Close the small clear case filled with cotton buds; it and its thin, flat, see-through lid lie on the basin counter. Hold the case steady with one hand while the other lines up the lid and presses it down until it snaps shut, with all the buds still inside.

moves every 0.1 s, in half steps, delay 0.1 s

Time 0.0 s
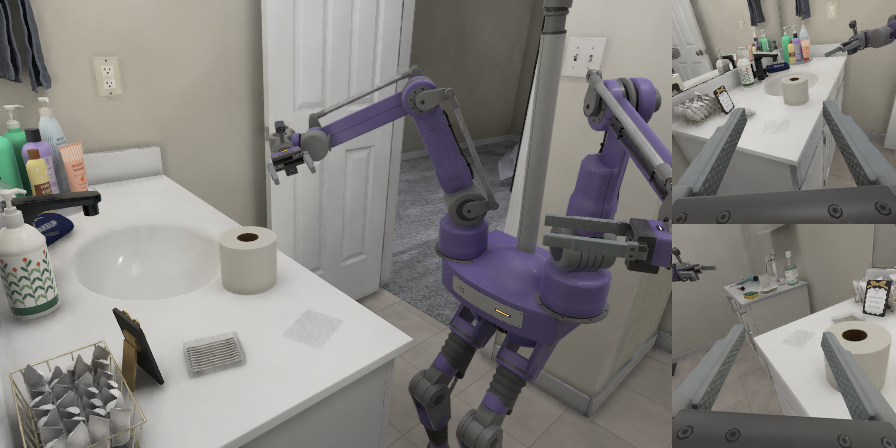C522 R476575508526507404407529477080e555532560 L579561404409507541542503591080e638523476

hold
R501502497 L498500501
R504504494501502502500 L492502501499498498500
R513512479504506505500 L473508502498494496500
R525520460509510507500 L452514504498490494500
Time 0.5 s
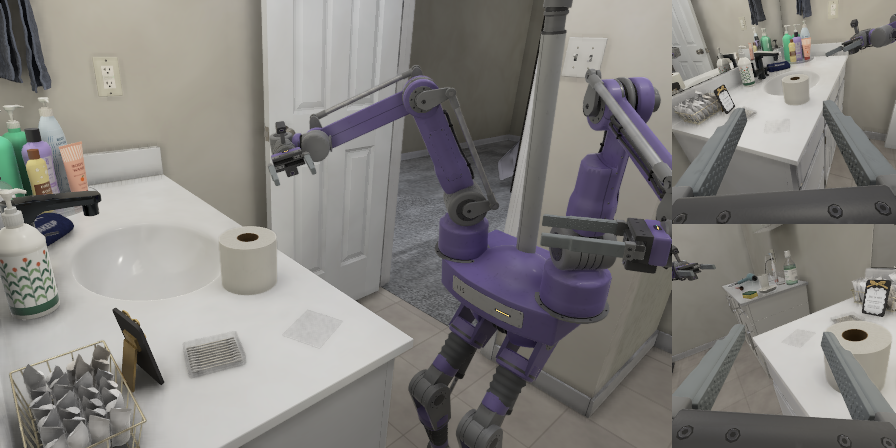C522 R476576507525508403406528478080e555532559 L578561404409508540541503591080e638523476

R536530440512516508500 L431520506498486490500
R543540426515520511500 L414524507497482486500
R545544419520520511500 L403528507496480484500
R541546416520520511500 L399530507496480484500
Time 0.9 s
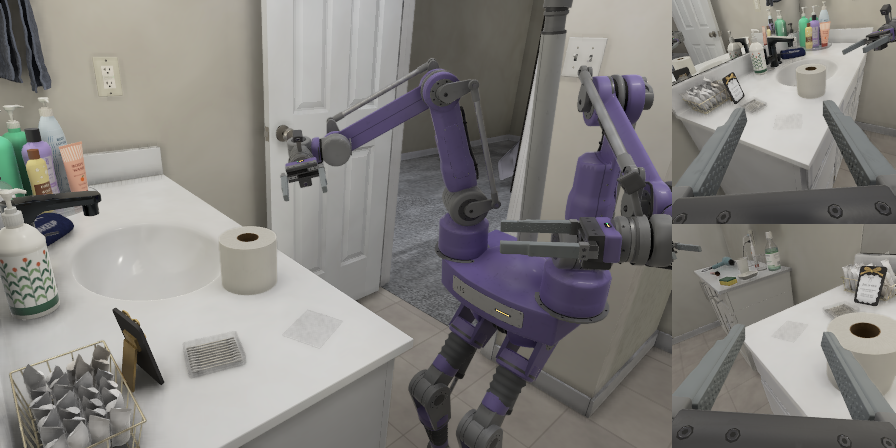C522 R484583493512519403403523492080e567526556 L562566406406516530531502595080e637522482

R539548415519520510500 L400530504496480484500
R536548414521520509500 L400530504498478484500
R533548413521520509500 L402530503498478484500
R529548412521520509500 L402530503498480486500
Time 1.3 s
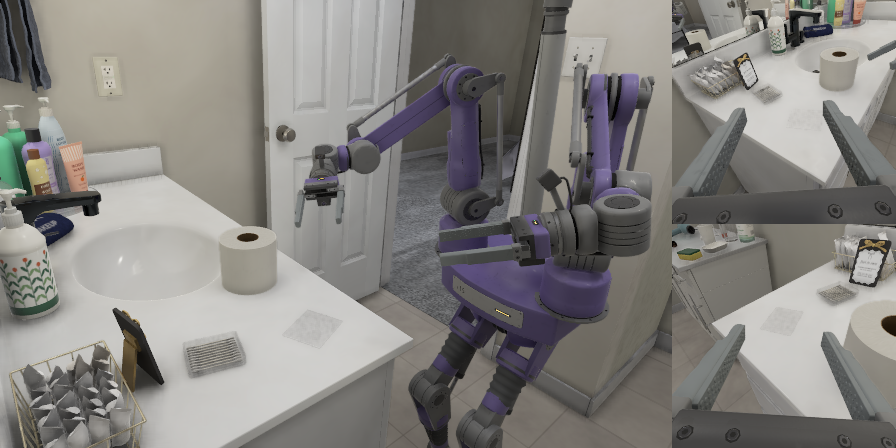C522 R493593474496534406402516510080e580523555 L540572407405528515517502599080e639521487

R524548410522520506500 L400532500498480486500
R517550409523520504500 L402534497500478485500
R510552407523520504500 L402534497500478485500
R502552409521518504500 L403534496500478485500
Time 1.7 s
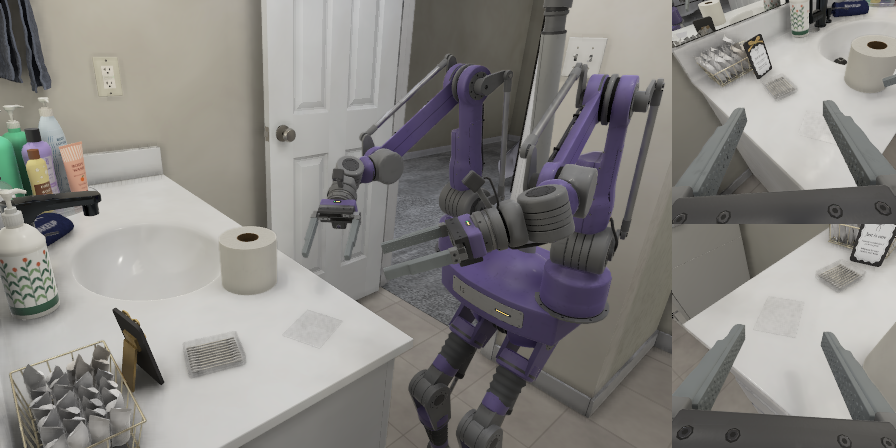C522 R497603457483546413403509524080e584522555 L521578407407537503504501600080e637522484

R493548410520518502500 L402534493502478484500
R486546413520518501500 L403534490502480484500
R481540428517514499500 L404536487502480484500
R480532446514510498500 L406538487503478486500
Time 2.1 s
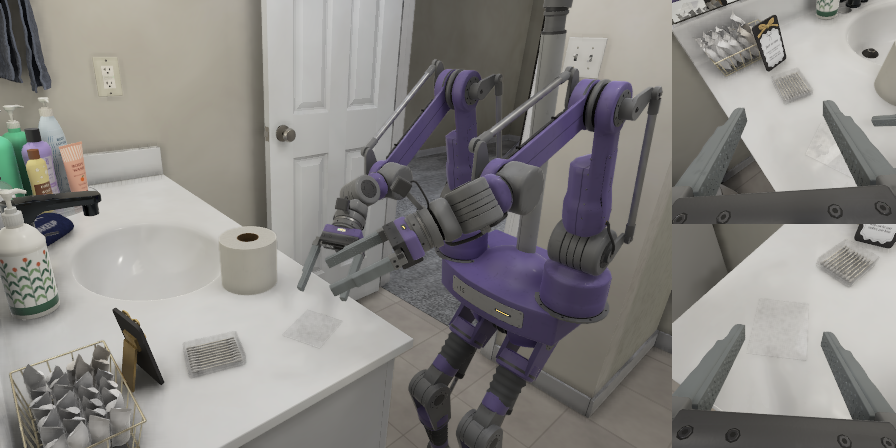C522 R496613437471559424408503538080e576525546 L500586406413548490489501599080e629524477

R486520465508508499500 L410538485503480486500
R491510484504504500500 L414536481505480487500
R498504494 L427532480504482490500
R499502498 L446526483503486490500
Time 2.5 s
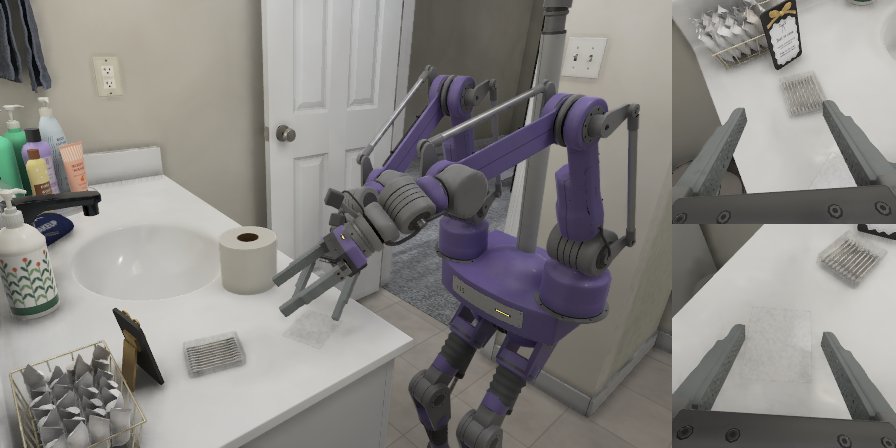C522 R493618429467564431410500543080e571528539 L480594403421557479474500597080e614531470

L467518488501492493500
L482510494501496497500
L494504496
L499500498
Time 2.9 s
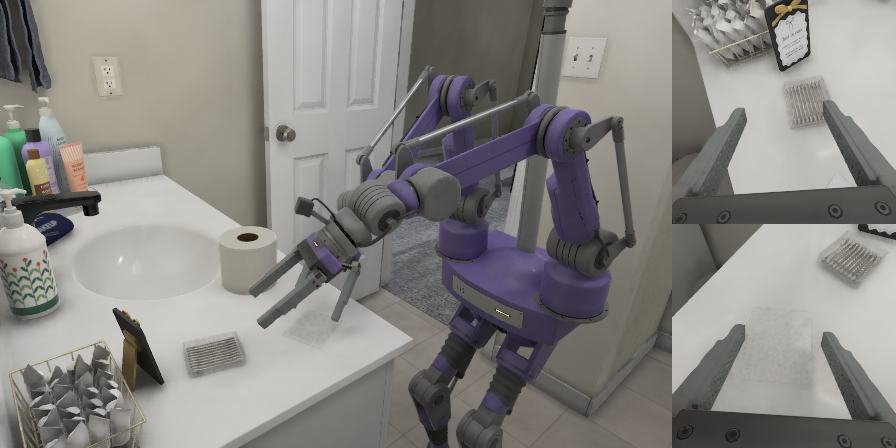C522 R492618428467564431410500543080e571528539 L471598400426562474467500594080e606536467

hold
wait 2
R499502498
R498504496499500498500
R499510492498500494500
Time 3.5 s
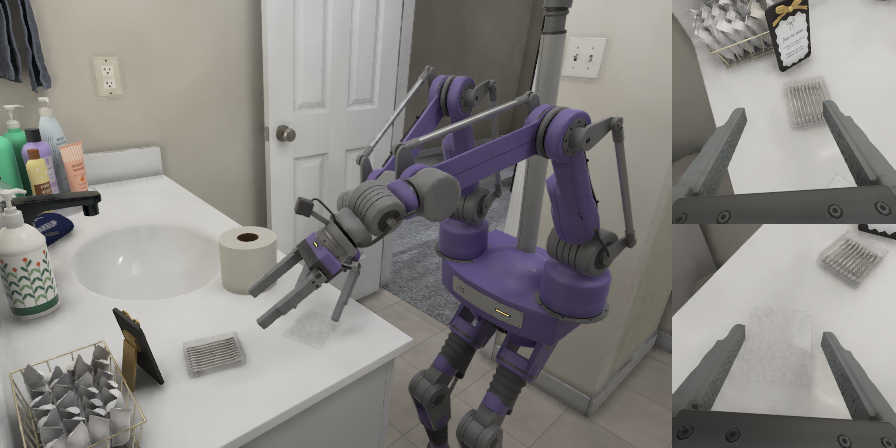C522 R492619428467564431410500543080e571529539 L471598400426561474467500594080e606536467

R498514490496500491500
R497518493497500493500
R498518494498500494500
R500516496
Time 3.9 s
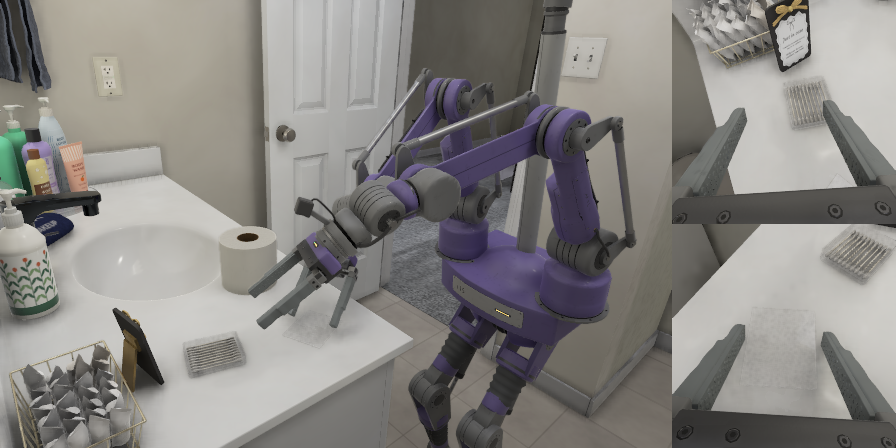C522 R492622427470564429410506543080e569530537 L471598400426561474467500594080e606536467

R501512497
R500508500
hold
hold
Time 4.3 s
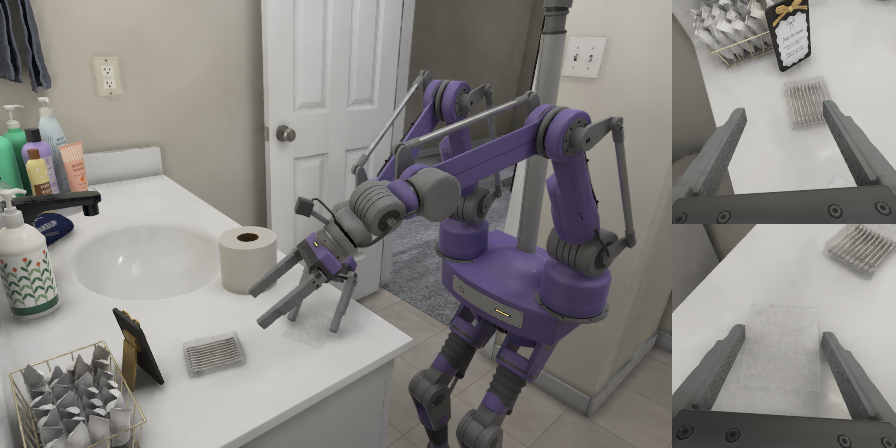C522 R492624426471564429410506543080e567531535 L472598400426561474467500594080e606536467

R500502500
R502500499
R502500499502500499500
R502500499501500502500
R502502499502500504500 L500500500
R502502499502500506500
